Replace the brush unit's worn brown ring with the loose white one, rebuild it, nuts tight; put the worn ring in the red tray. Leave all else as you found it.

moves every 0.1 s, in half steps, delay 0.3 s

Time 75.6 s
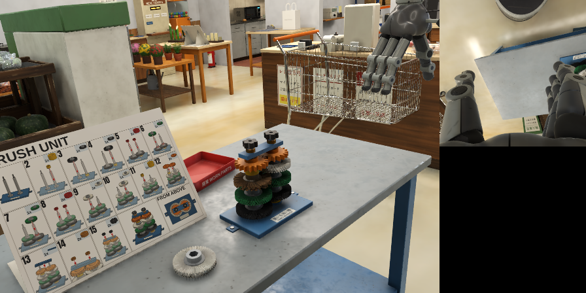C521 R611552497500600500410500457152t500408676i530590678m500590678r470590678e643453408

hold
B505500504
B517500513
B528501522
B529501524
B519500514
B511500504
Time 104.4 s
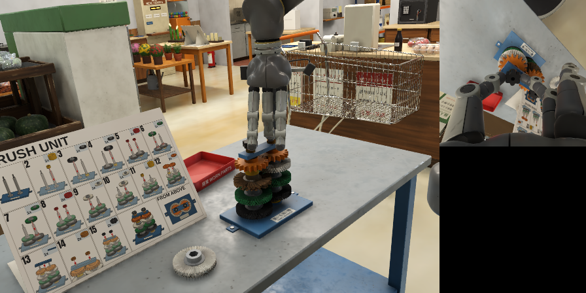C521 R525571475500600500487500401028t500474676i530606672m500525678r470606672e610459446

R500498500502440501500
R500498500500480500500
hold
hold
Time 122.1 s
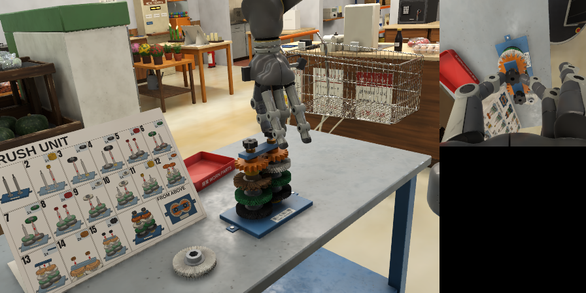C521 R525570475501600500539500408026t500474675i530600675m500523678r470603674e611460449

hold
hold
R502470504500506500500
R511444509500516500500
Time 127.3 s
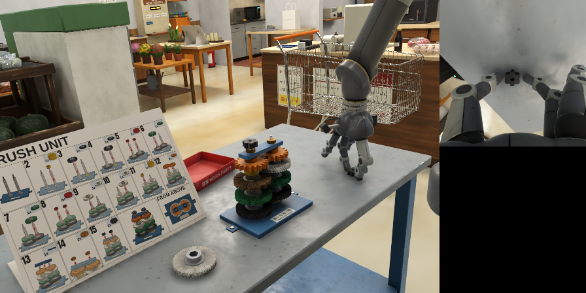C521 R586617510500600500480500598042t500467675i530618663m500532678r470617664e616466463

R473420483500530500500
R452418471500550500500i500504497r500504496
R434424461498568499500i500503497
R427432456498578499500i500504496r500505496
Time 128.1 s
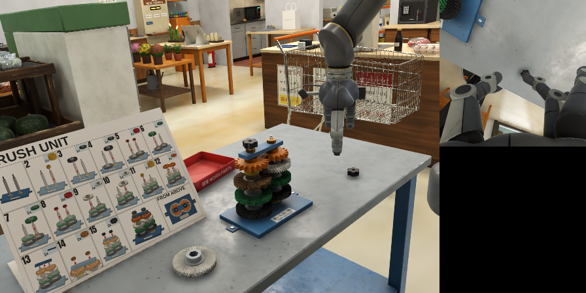C521 R573593501500600501531499595043t500466675i530624658m500532678r470621660e615457443

R421432454497582500500
R424434454498582499500
R424438454500580500500
R421444454499580502500
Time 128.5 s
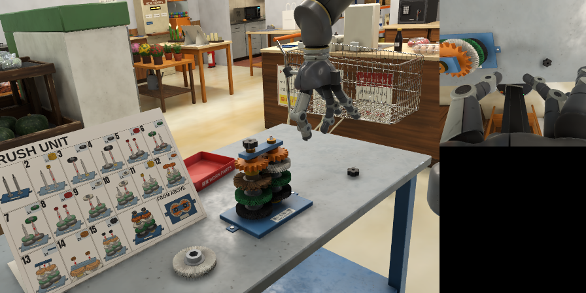C521 R555578491500600501581500559043t500466675i530625657m500532678r470623658e614454433

R420454453499580502500
R417468450500578500500
R426480455500566500500
R453492472499542502500
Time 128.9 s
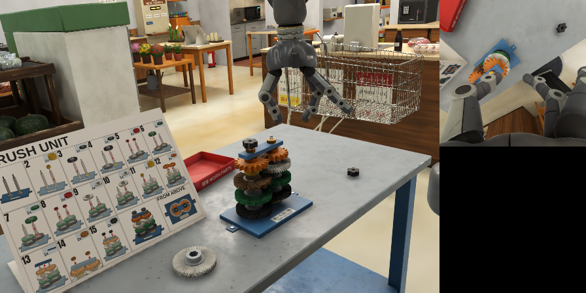C521 R536563479500600500600500492043t500466675i530625657m500532678r470623658e612454428

R477500487499520502500
R488502493499512502500
R486502491500512500500
R485502490500512500500
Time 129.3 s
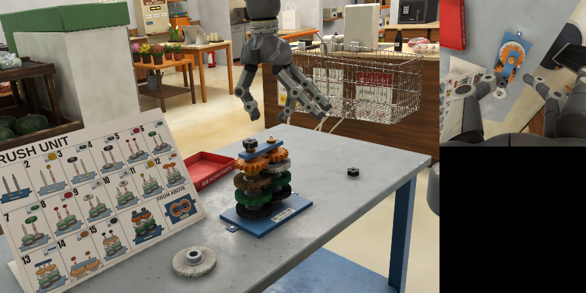C521 R523559471500600500588500452043t500466675i530625657m500532678r470623658e605455428

R485502490500512500500
R486502491500512500500
R485502493500512500500
R484502492499514502500e483504483
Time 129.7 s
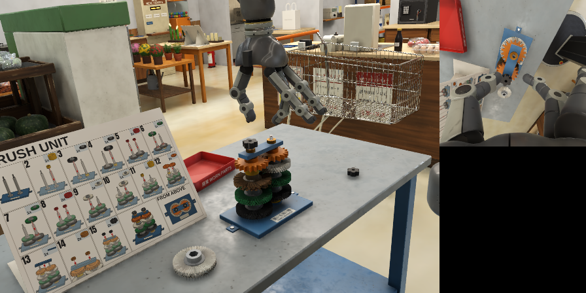C521 R520560469500600500584500445043t500466675i530625657m500532678r470623658e603456428

R485502490499514502500e477504468
R486502489500512500500e474504463
R486502491502512501500e470506460
R484520492502514501500e461512456
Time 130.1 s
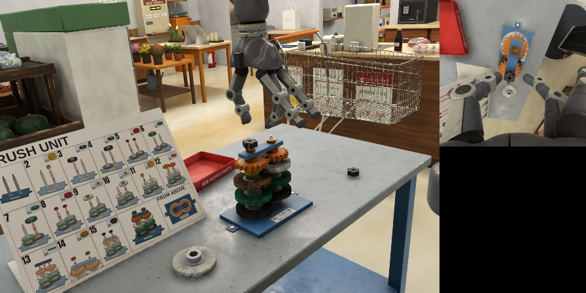C521 R517560467500600499577499436043t500466675i530625657m500532678r470623658e600457427

R480542489500514500500e450522454
R483552489500512500500e450524457
R491542495e464518468
R500526500502502501500e480512481
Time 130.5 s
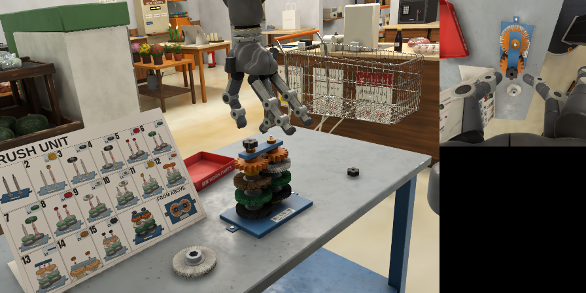C521 R513563465500600500569500428043t500466675i530625657m500532678r470623658e593459418

R503512503
hold
hold
hold
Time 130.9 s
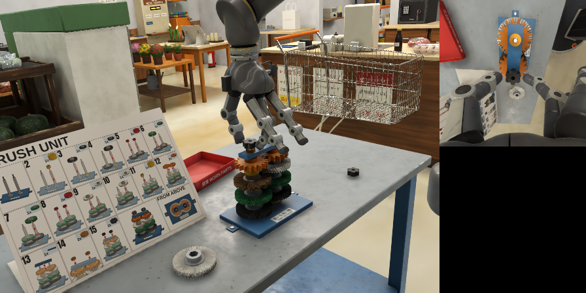C521 R511572464500600500566500425043t500466675i530625657m500532678r470623658e585463411

hold
Rt500506500m500493500
Rt500511500m500488500
Re492504491
Rt500503499i500498502m500493497r500500499
Rt500511495i500494505m500478490r500497502
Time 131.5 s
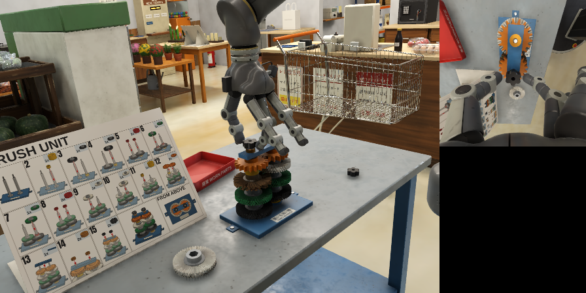C521 R511572464500600500566500425041t500467675i530625657m500531678r470623658e585463410

R500502500t500522490i500493506m500462481r500494505
R500500500500500500500t500526488i500492506m500459478r500494505
Rt500527488i500492506m500457478r500495504
Ri500492506r500495503
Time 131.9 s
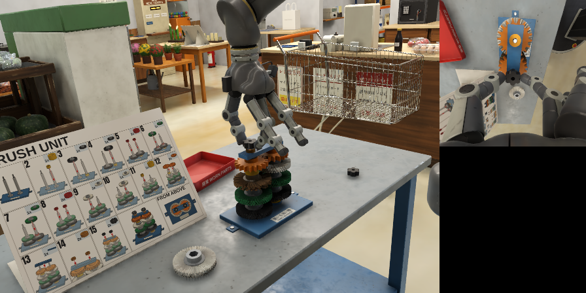C521 R512572464500600500566500425029t500473675i530623658m500525678r470620661e584463409

Rt500527489i500492505r500495503
R500498500500486500500i500492505
R500498500500454500500i500492505r500494504e502498504
R500498500500426500500i500492505r500493504
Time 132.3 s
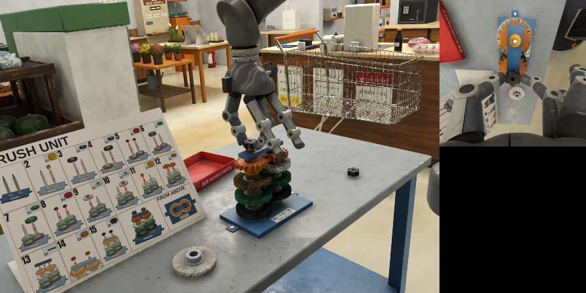C521 R512572464500600500566500425027t500474674i530613666m500524677r470612668e584463409

R500498500500410500500i500492505
R500498500500400500500i500492504
R500498500500396500500r500497502
R500498500500396500500r500496502
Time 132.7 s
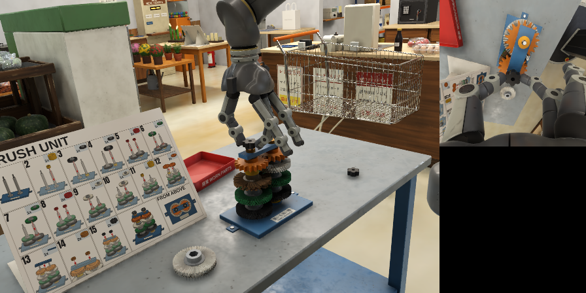C521 R511572464500600500582500443027t500474674i530605671m500524677r470607671e585463410

R500498500499396502500i500498501r500497501
R500498500499396502500
R500498500500398500500r500498500
R502498501500398500500i500499500r500497501
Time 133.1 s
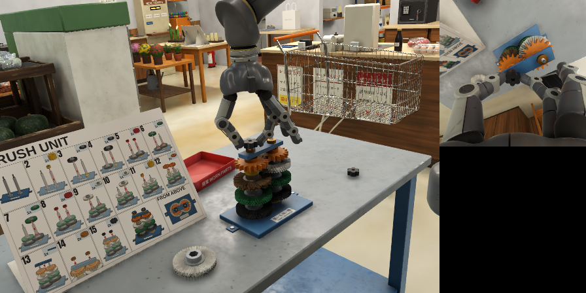C521 R511572464501600500597499525027t500474674i530596676m500524677r470600674e587462416

R502498501500398500500
R502498501500398500500
R502498501500396500500
R502498501500396500500
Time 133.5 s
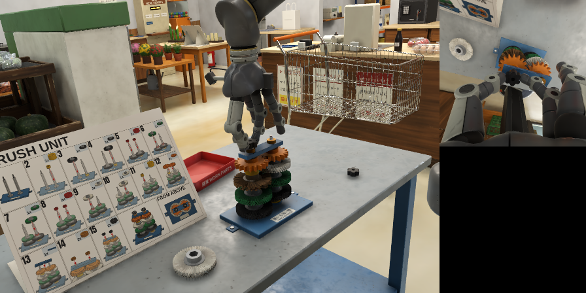C521 R511572464500600500558500581027t500474674i530595676m500524677r470597675e590461420

R502498501500396500500
R502498501498398499500
R500498503498398499500
R500498503500398500500
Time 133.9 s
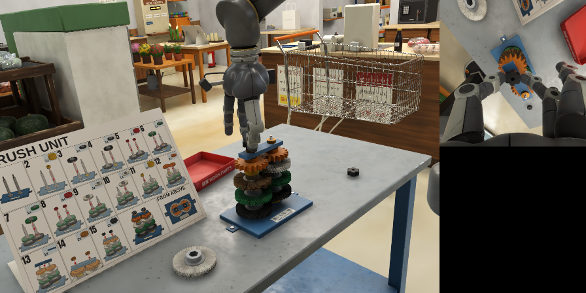C521 R511572463500600501473499596027t500474674i530594676m500524677r470595676e592460424

R500498503500398500500
R500498503500398500500
R500498503500398500500e504500508
R500498503500396500500
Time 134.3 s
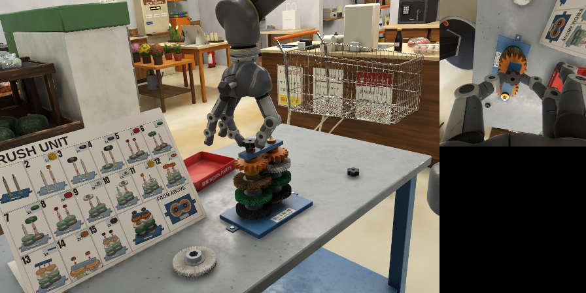C521 R511572463500600500412500548027t500474675i530594676m500524677r470595676e593460428

R500498503500396500500
R500498503500396500500
R499498502500398500500
R499498502500398500500
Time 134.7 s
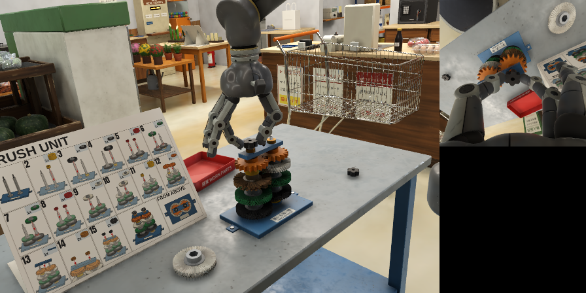C521 R511572463500600500404500472027t500474675i530594676m500524677r470595676e594460430

R499498502500420500500
R499498502500462500500
hold
hold
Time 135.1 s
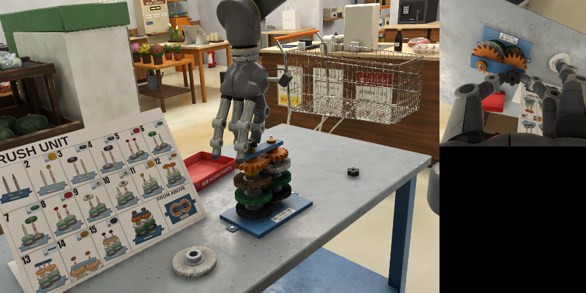C521 R512572463500600500453500412027t500474675i530594676m500524677r470595676e596460434

Rt500521492m500467486
Rt500507498m500488497
Rt500499500m500501500
Rt500498500m500502500
Rt500497500m500502500
hold
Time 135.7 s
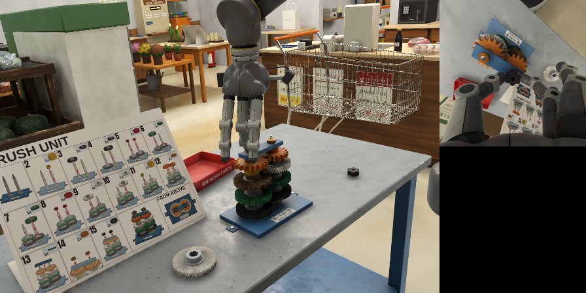C521 R512571464500600500469500405028t500474675i530594676m500525678r470595676e596460434

Rm500500499
hold
R500500500500506500500
R500500500500542500500
R500500500500580500500
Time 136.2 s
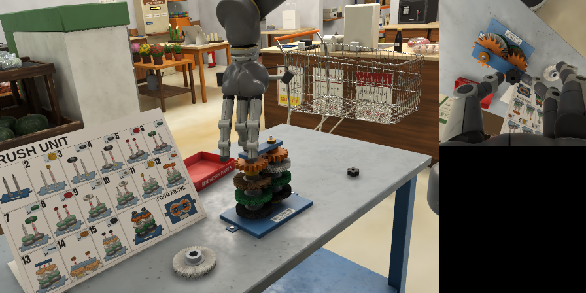C521 R511571464500600500468500405034t500470675i530594676m500528678r470595676e596460434

R500500500500598500500i500506497m500501500r500505497
R500498500500600500500t500499501i500518491m500502501r500516491
R500498500500598500500t500498501i500520489r500520488
R501500498500598500500i500518488m500502501r500519488
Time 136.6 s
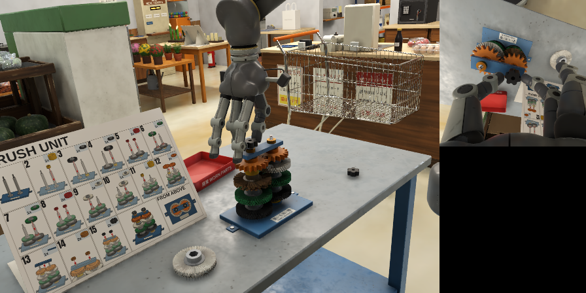C521 R511571464500600500433500426034t500470675i530594676m500528677r470595676e595460433

R501500498500600500500t500498500i500511491r500512492
R502500501500600500500i500510492r500509493
R500500500500598500500i500507494r500506495e491500480
R500500500500598500500r500504496
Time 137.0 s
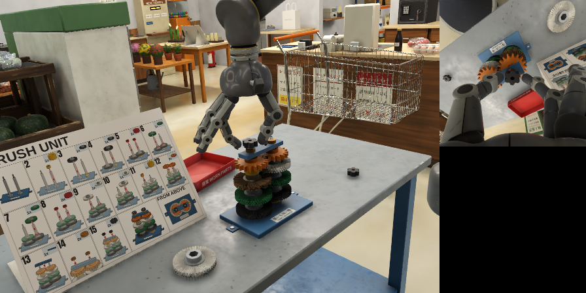C521 R511571464500600500401500483037t500469676i530614666m500529678r470614665e594460430

R500500497500598500500i500502498r500503498
R502500501500600500500
R502500501500600500500
R500500500500602500500
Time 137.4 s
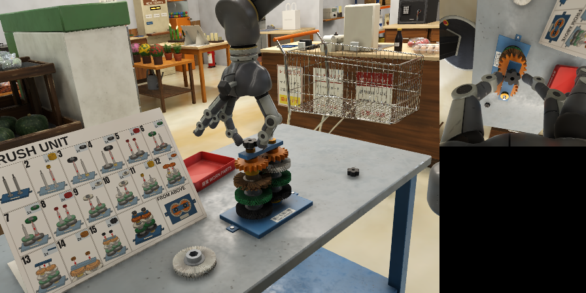C521 R511571464500600500423500564039t500467676i530623658m500530678r470623658e592460426

R498500499502604501500
R500500500502602501500
R501500498500602500500
R500500500500604500500
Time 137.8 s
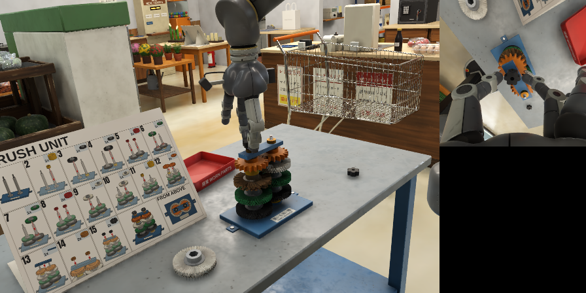C521 R511571464500600500491500600039t500467676i530624657m500530678r470625657e591460424

R500498500500602500500
R500498500500602500500
R500500500500602500500
R500502500500604500500e487506474
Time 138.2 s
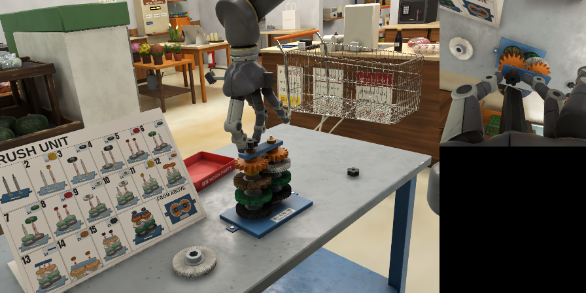C521 R511571464500600500565500576039t500467676i530624657m500530678r470625657e589461420

R500500500500604500500
R500500500503602500500
R502500501501602498500
R500500500500606500500
